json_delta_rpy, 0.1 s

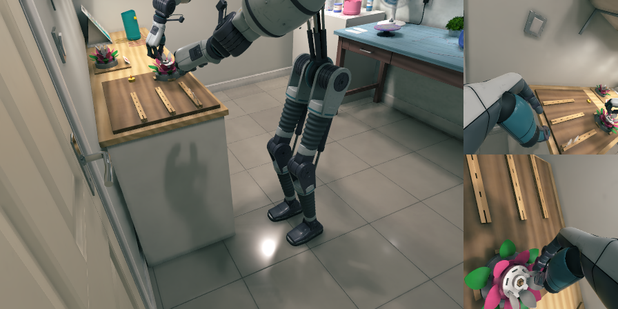R 490 -577 944, -6 -49 -87, 82 47 -32, 0, tips 22 47 153, 34 65 155, 9 65 154. L 512 112 1080, -25 -79 -57, -97 20 14, 16, tips 22 -32 153, 23 -83 155, 9 -55 92. Base. Camera 791 1078 1398, -31 -77 -56, -91 41 -7

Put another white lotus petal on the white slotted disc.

{"right": {"position": {"x": -1.1, "y": 1.4, "z": -1.6}, "rotation": {"roll": -1.5, "pitch": -1.0, "yaw": 0.5}}}
